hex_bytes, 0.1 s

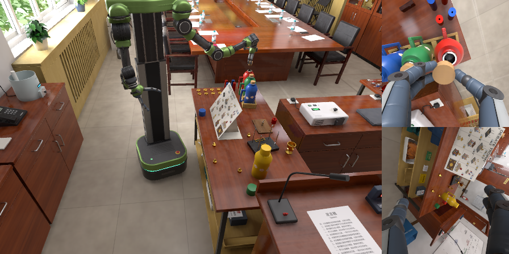R -244 859 1371, 80 60 3, 51 -70 50, 126, tips 0 -75 146, 12 74 147, -12 74 147. L 559 899 2110, -1 100 0, 41 0 91, 27, tips 0 22 144, 12 -22 146, -12 -23 146. Base. Camera 1217, 1 62 78, 100 -1 0

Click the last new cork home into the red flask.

8008008008008008000008008008008008008008008008007FE80C8778007F97F8E61800800800800800800800800800800800800
